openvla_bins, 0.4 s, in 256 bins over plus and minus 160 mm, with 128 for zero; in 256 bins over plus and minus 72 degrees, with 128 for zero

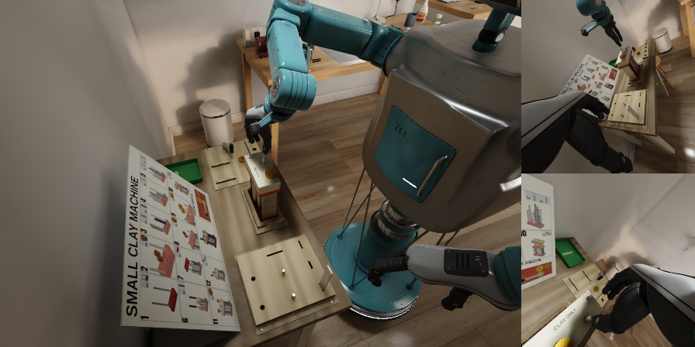R -2 -78 672, 3 68 73, -52 -61 60, 40, tips 15 20 125, 23 74 125, 7 74 125. L 234 177 395, 3 69 72, 90 30 -32, 84, tips 15 3 124, 21 -96 125, 4 -96 125. Base. Camera 667, -3 -69 -72

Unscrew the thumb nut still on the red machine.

146 167 106 129 152 152 111 128 128 128 128 129 128 128 128 128 128 128 128 128 128 128 225 128 128 128 128 128 128 128 128 128 128 128 128
